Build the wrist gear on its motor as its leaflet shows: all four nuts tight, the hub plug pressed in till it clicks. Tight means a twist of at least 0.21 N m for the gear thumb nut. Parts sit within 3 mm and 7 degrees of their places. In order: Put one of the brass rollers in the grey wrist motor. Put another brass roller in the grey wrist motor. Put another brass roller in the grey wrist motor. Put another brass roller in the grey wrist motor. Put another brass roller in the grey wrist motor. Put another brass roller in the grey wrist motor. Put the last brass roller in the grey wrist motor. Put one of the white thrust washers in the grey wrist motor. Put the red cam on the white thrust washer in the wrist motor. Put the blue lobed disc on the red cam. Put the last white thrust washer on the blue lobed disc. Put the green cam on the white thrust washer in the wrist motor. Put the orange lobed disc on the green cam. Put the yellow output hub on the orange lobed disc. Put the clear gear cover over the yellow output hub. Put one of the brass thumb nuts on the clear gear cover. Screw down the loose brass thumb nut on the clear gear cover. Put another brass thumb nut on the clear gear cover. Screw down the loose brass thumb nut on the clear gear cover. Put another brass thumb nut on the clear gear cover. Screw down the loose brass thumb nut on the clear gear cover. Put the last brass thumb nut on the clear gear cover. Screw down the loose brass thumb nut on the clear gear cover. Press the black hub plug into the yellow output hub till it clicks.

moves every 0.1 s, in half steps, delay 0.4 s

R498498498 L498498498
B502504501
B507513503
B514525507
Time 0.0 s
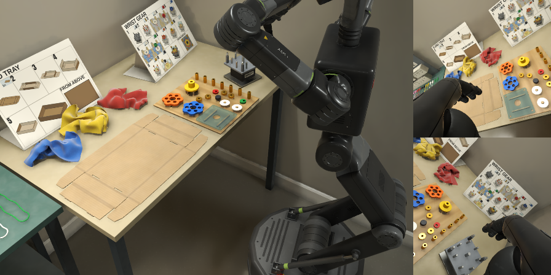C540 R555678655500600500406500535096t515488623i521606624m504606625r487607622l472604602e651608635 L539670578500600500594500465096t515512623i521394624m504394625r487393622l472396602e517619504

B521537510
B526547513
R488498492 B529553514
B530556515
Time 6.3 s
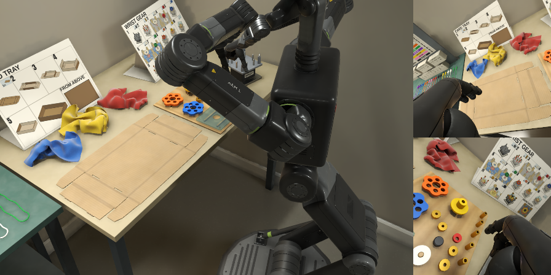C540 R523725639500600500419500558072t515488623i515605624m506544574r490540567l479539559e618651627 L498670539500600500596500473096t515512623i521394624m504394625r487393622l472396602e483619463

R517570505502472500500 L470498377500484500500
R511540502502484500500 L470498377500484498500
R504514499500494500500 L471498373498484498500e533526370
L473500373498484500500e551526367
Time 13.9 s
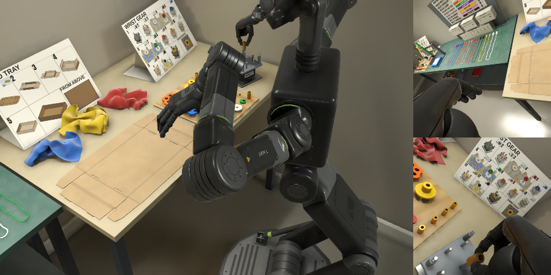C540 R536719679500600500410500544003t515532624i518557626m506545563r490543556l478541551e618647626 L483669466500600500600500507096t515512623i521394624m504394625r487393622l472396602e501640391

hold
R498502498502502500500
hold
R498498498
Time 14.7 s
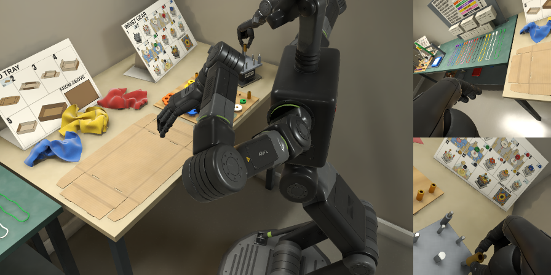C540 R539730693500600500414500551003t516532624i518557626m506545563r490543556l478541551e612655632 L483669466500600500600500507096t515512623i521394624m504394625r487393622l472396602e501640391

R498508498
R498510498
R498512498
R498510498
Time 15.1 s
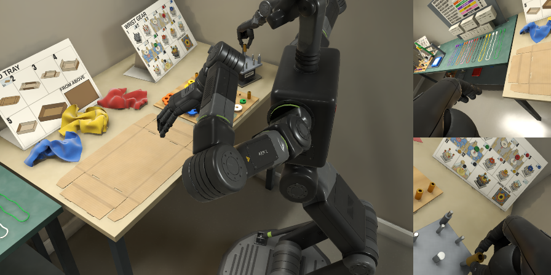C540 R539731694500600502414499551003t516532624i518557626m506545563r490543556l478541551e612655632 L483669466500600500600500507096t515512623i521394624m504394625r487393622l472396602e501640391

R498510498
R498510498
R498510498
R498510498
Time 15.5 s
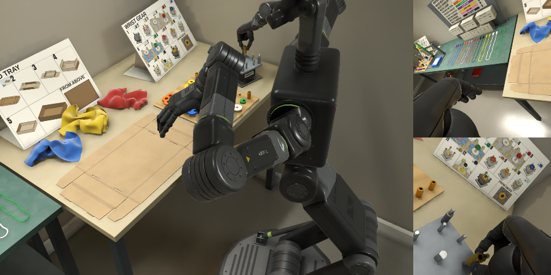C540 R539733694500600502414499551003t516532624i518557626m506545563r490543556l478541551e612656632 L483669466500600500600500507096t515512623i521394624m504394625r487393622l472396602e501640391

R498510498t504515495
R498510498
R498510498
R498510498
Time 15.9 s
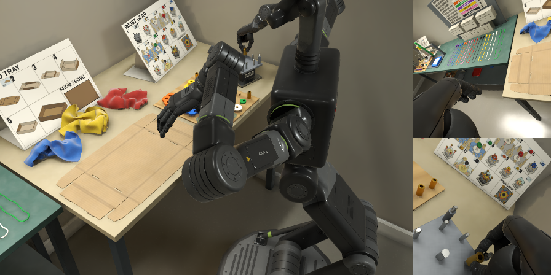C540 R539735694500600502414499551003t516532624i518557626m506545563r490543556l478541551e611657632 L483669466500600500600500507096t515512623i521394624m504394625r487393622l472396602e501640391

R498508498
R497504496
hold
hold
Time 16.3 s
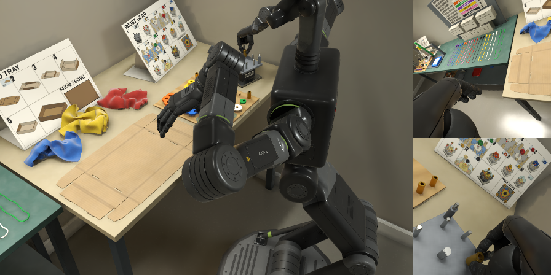C540 R539738694500600502414499551003t518532624i518557626m506545563r490543556l478541551e611657633 L483669466500600500600500507096t515512623i521394624m504394625r487393622l472396602e501640391

Rt502513496i501485494
R498496498t501506499i500493498
Rt500499500i501500500
R498492498t500499500i501501500
R497476496t500498500i500502500
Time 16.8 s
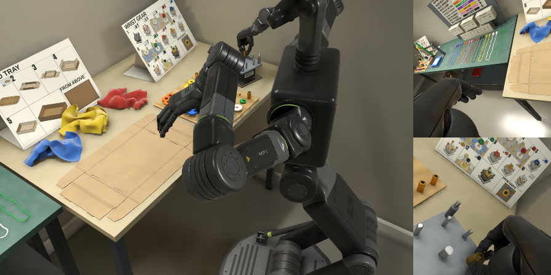C540 R539739694500600502414499551003t518532624i518557626m506545563r490543556l478541551e610658633 L483669466500600500600500507096t515512623i521394624m504394625r487393622l472396602e501640391

R493462493500502500500i500502500
R479454471500512500500t500497500i499504500
R460456448500522500500t499494500i499509499m500499505r500498503l500500503
R447472430500528500500t498496500i498507499m500498507r500499503l500499503
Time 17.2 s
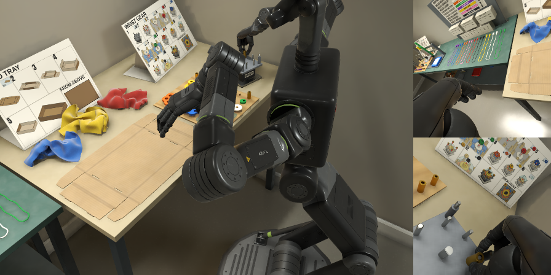C540 R539738694500600502414499551006t517530625i518559627m506545563r490543556l478541551e610658633 L483669466500600500600500507096t515512623i521394624m504394625r487393622l472396602e501640391

R441490423498528500500t498499500i498505499m500499509r500498507l501498506e482466499
R440506417498528500500m500500506r500500504l500499504e485498507
R433518412498532500500i499500500m500500502r500499503l500500503
R430534407500536500500m500500502r500500502l500500502
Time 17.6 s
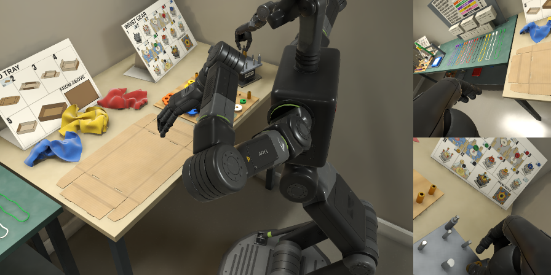C540 R534730687500600502419499559013t517526625i517565626m506544565r490542558l478541552e610648631 L483669466500600500600500507096t515512623i521394624m504394625r487393622l472396602e501640391

R431548413500536502500m500501502
R439560424500532502500m500501502r500500502
R458566447500522502500r500500502l501500501
R476560470500514500500
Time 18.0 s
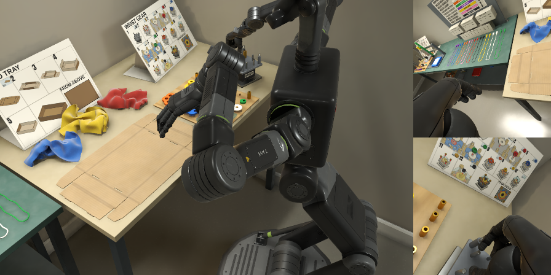C540 R523731672501600500431500572014t515526625i515568625m506543572r490541562l478540557e608649632 L483670466500600500600500507096t515512623i521394624m504394625r487393622l472396602e501640391

R492538487r500499501
R497512494r500499501l500500501
hold
hold
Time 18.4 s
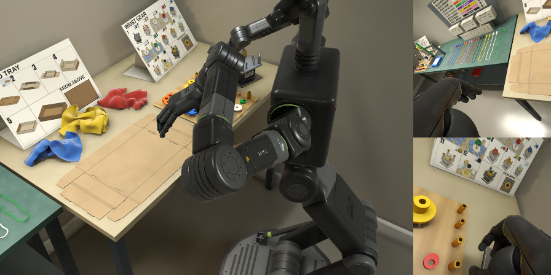C540 R511744656500600501449499586014t515526625i515568626m506544574r490541565l479540559e597667639 L482670466500600500600500507096t515512623i521394624m504394625r487393622l472396602e501640391

R500518500
R500538500498500500500t500496500i500504500
R500546498
R498536498i500503500
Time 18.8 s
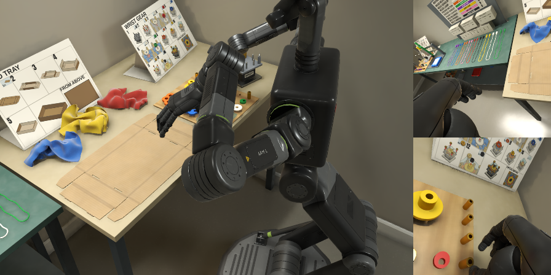C540 R511748655500600501450500587014t515526625i515568626m506544574r490540566l479539560e596669639 L483669466500600500600500507096t515512623i521394624m504394625r487393622l472396602e501640391

R498520498
hold
hold
hold
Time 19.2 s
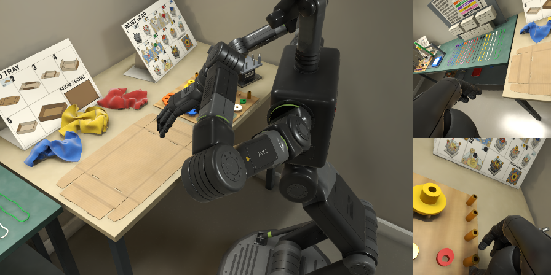C540 R511755655500600499450500587019t515523625i515571626m506544574r490540566l479540560e595672639 L483670466500600500600500507096t515512623i521394624m504394625r487393622l472396602e501640391

Rt500507500i500494500
hold
Ri500494500
Rt500505500i500494500
Rt500505500i500494500
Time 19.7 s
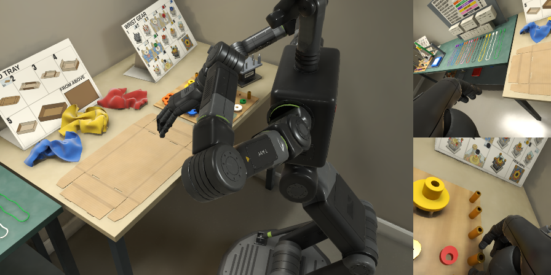C540 R511756655500600500450500587020t515522625i515571626m506544574r490540566l479540560e594673639 L483670466500600500600500507096t515512623i521394624m504394625r487393622l472396602e501640391

Ri501493500
Rt500505500i501493500
Rt500502499i500497499
Rt500507497i500493497m500500499r500500499l500500499
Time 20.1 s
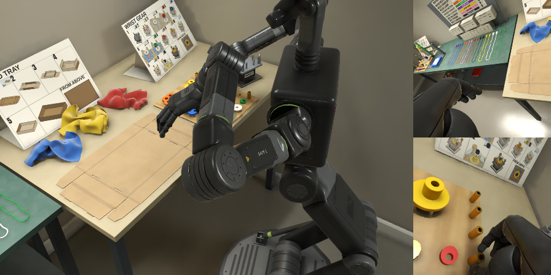C540 R511756655500600500450500587010t515530625i515565626m506544574r490540566l479540560e594673639 L483670466500600500600500507096t515512623i521394624m504394625r487393622l472396602e501640391

Rt501513495i502488495m500500497r500500497l500500497
Rt501516495i502486495l501500497
Rm500500497r500500497
Rm500500497r500500497l501501498
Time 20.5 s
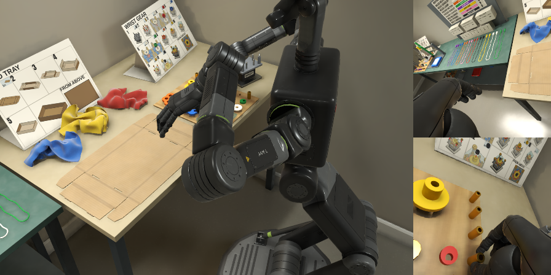C540 R511756655500600500450500587004t515532625i516559626m506544574r490540566l479540560e594673639 L483670466500600500600500507096t515512623i521394624m504394625r487393622l472396602e501640391

Rt501514496m500500497r500500497l500500498
Rm500500497r500500497l500500498
Rm500500497r500500497l500500498
hold
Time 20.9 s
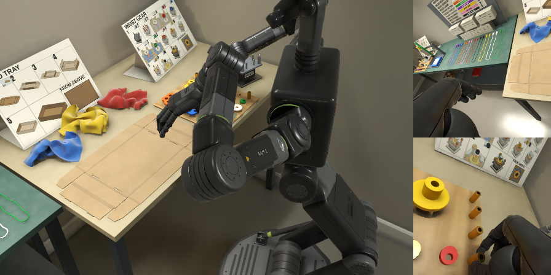C540 R511756655500600500450500587002t515534624i516559626m506544571r490540563l479540557e594673639 L483670466500600500600500507096t515512623i521394624m504394625r487393622l472396602e501640391

R500494500m500500497r500501497l500501498
R500476500
R500450502
R504422511i503485495m500501497r499501499l500501499
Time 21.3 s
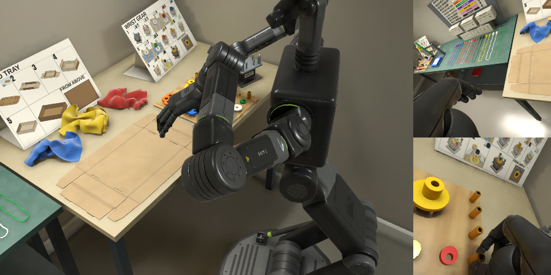C540 R511756655500600500450500587003t515534624i516559626m507544567r490540559l479540554e594673639 L483670466500600500600500507096t515512623i521394624m504394625r487393622l472396602e501640391

R513404528
R524398553
R536408575r500502499l500500499
R543426594
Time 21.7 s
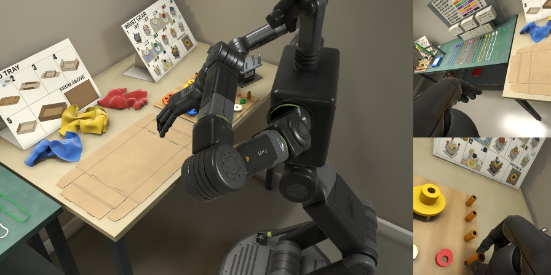C540 R511750655500600500450500587003t515534624i516559626m507544565r490541557l479541552e595670639 L483670466500600500600500507096t515512623i521394624m504394625r487393622l472396602e501640391

R549444603
R546468599
R540488588
R530512564t502514495
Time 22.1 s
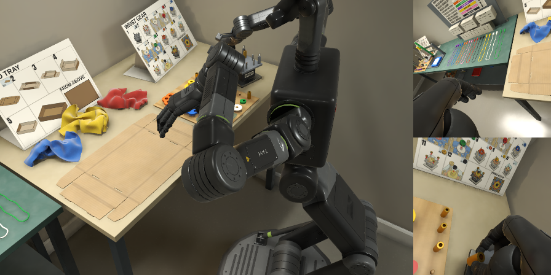C540 R517731667500600500450500587003t515534624i517559626m507545562r490542556l478542551e602658636 L483670466500600500600500507096t515512623i521394624m504394625r487393622l472396602e501640391

R517524540
R507518517
hold
hold
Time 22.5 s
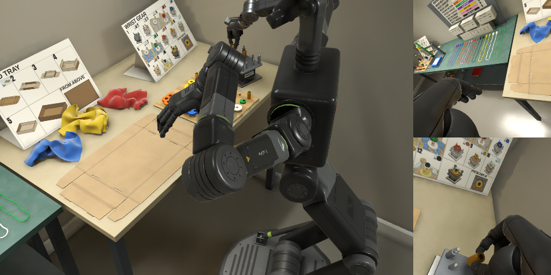C540 R526726687500600499450500587003t515534624i517559626m507545562r490543556l478542551e606652634 L483669466500600500600500507096t515512623i521394624m504394625r487393622l472396602e501640391

hold
R498498498t503514496
R498500498504502499500
R497504496508502499500
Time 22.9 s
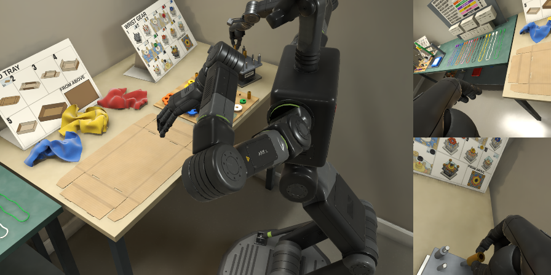C540 R528729691500600499450500587003t515534624i517559626m507545562r490543556l478542551e605653634 L483669466500600500600500507096t515512623i521394624m504394625r487393622l472396602e501640391

R497506496510500498500
R497508496
R498510498
R498512498
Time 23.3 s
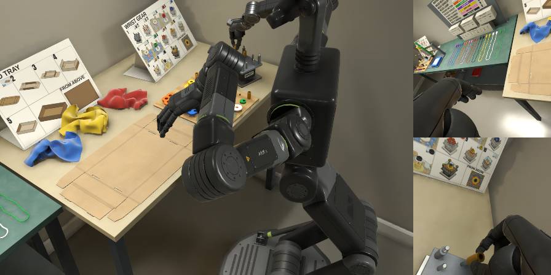C540 R528730691500600501451499587003t516534624i517559626m507545562r490543556l478542551e605653634 L483669466500600500600500507096t515512623i521394624m504394625r487393622l472396602e501640391

R498510498
R498508498
R498510498
R498510498
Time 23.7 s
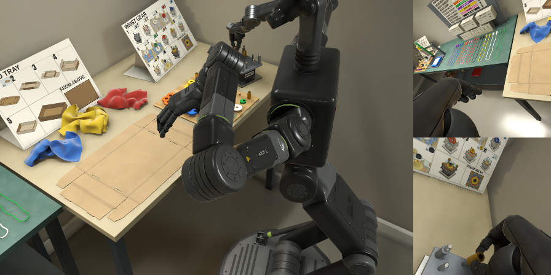C540 R528732690500600505451496587003t516534624i517559626m507545562r490543556l478542551e605654635 L483669466500600500600500507096t515512623i521394624m504394625r487393622l472396602e501640391

R498510498
R498510498
R498510498
R498510498
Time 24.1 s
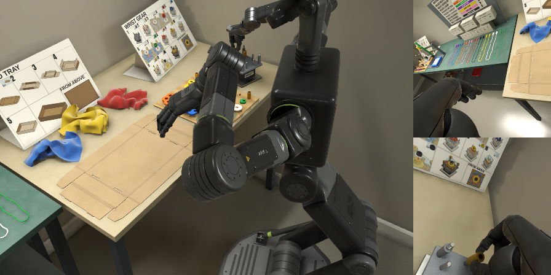C540 R528734690500600505451496587003t516534624i517559626m507545562r490543556l478542551e604654635 L483669466500600500600500507096t515512623i521394624m504394625r487393622l472396602e501640391

R498510498
R498510498
R498508498
hold
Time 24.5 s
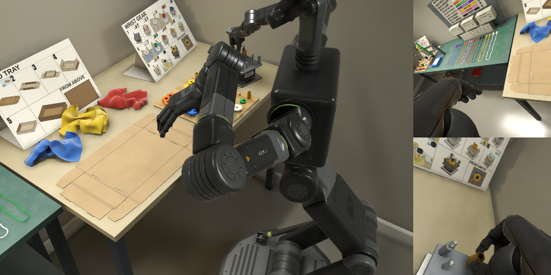C540 R528737691500600505451496587003t516534624i517559626m507545562r490543556l478542551e604656635 L483669466500600500600500507096t515512623i521394624m504394625r487393622l472396602e501640391

R498498498
hold
hold
hold
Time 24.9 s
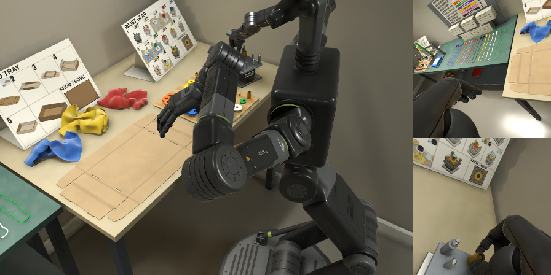C540 R528739691500600505451496587003t516534624i517559626m507545562r490543556l478542551e603656636 L483669466500600500600500507096t515512623i521394624m504394625r487393622l472396602e501640391

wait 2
Rt502513496i501487495
Rt501506498i500494498
R498496498t500499500i501500500
Ri501501500
R498492498t500499500i501502500
R498478498t500498500i500502500
R495462495t500497500i499503500
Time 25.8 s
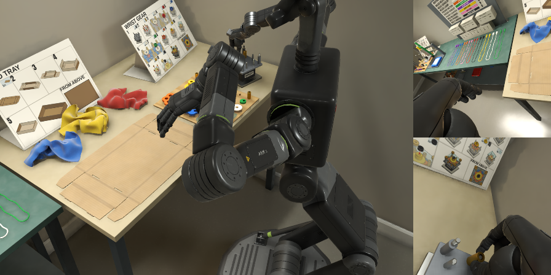C540 R528739691500600505451496587004t517533624i516559626m507545562r490543556l478542551e603656636 L483669466500600500600500507096t515512623i521394624m504394625r487393622l472396602e501640391

R483446483500504500500t500494500i499506500m500499505r500499502l500499501
R468444467498508500500t499496500i498505500m500499506r500498506l501498505
R445462445498510500500m500500506r500498504l500499504
R428490426496512499500m500501504r500497504l500499503
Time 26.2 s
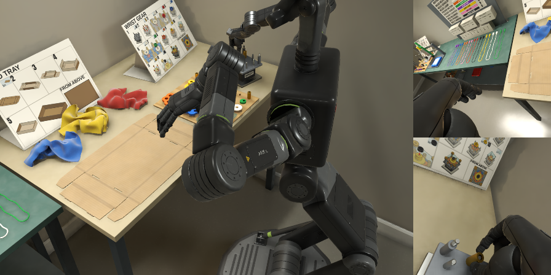C540 R528737691500600504451496587007t516531625i517561626m507545562r490543556l478542551e604656635 L483669466500600500600500507096t515512623i521394624m504394625r487393622l472396602e501640391

R420522417496512499500m500501503r500498504l501498503
R422542419496512501500l501498503
R430560427498512500500m499500502
R440570438498512500500r500501501
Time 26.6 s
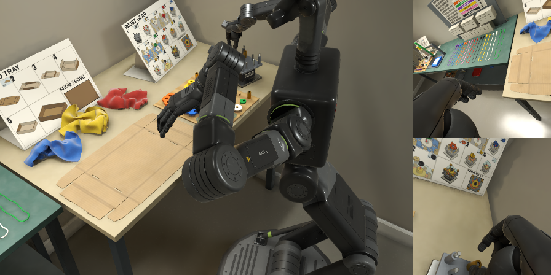C540 R522727684500600504455497589014t516527625i515567626m507544568r490541560l478540554e604655635 L483669466500600500600500507096t515512623i521394624m504394625r487393622l472396602e501640391

R460570456498508500500m500500502r500501501l500501501
R475566472498504500500r500501501
R490540488500502500500m500500501r500501502l500501501
Rm500499501l500500501
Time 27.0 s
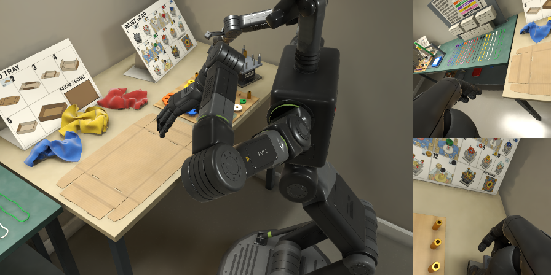C540 R507735668500600501463499593015t515526625i515567626m507545571r490539564l479538558e594671639 L483670466500600500600500507096t515512623i521394624m504394625r487393622l472396602e501640391

R500500500r500500501
Rm500499501
hold
R500508498t500496500i500504500
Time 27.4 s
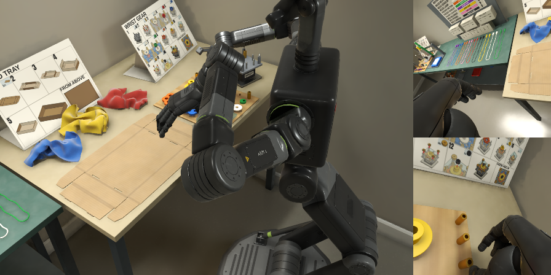C540 R501747662500600500467500594015t515526625i515567626m506545573r490540565l478539559e587682640 L482670466500600500600500507096t515512623i521394624m504394625r487393622l472396602e501640391

R500528498
R500540500
R500540500
R498528500
hold
